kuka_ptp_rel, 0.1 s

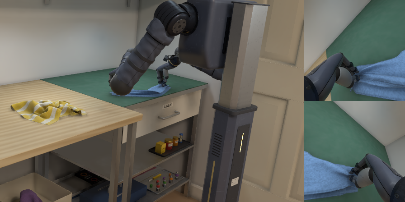R joints 14 23 -18 102 18 -72 16, 550 -217 821, 0 0 -100, 99 11 0, 0, tips 15 31 124, 21 46 124, 3 45 124, -13 47 121, -28 49 109. L joints 26 18 -44 100 5 -78 44, 539 83 823, 0 0 -100, -100 3 0, 0, tips 15 -29 124, 21 -44 123, 4 -44 124, -13 -47 121, -27 -49 109. Torso joints 732. Base. Camera -977 1244 1336, 71 -65 -28, -65 -75 9

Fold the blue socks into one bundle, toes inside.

R: GRIP(17.2)
R: SET_thumb({thumb_x -2.0, thumb_y -20.7, thumb_z 5.5})
R: SET_index({index_x 1.1, index_y 19.5, index_z 3.1})
R: SET_middle({middle_x -0.9, middle_y 13.4, middle_z 1.8})
R: SET_ring({ring_x -0.1, ring_y 11.3, ring_z -0.3})
R: SET_little({little_x 0.8, little_y 9.7, little_z 0.1})
L: GRIP(17.5)
L: SET_thumb({thumb_x -1.5, thumb_y 20.1, thumb_z 5.5})
L: SET_index({index_x 0.5, index_y -17.5, index_z 3.2})
L: SET_middle({middle_x -0.1, middle_y -14.7, middle_z 1.6})
L: SET_ring({ring_x -0.1, ring_y -10.8, ring_z 0.2})
L: SET_little({little_x 0.3, little_y -11.2, little_z -0.4})
